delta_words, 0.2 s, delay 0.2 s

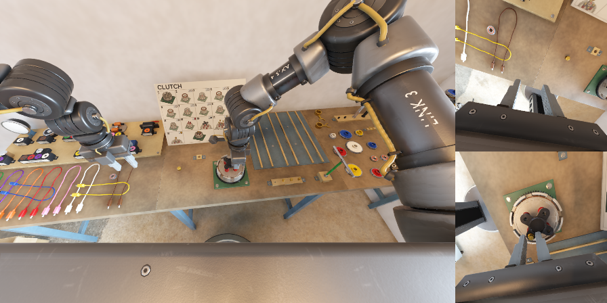R 34 526 318, 0 100 0, -5 0 100, 19. L -345 446 262, 0 100 0, 98 0 22, 43. Base. Head 0 54. Camera 639, 0 81 58, 100 0 0

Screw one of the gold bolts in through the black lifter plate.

R right 0 cw 30 close 19 L right 0 B500500500
